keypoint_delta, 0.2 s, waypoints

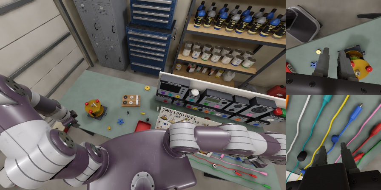R 666 840 35, 0 100 0, 42 0 -91, 34. L -412 654 211, -1 100 0, -67 -1 74, 22. Base. Camera 896, 0 84 54, 100 0 0

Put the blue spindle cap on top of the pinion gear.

R510515500501500500500500500 L500500500500501499501501499 B500499500
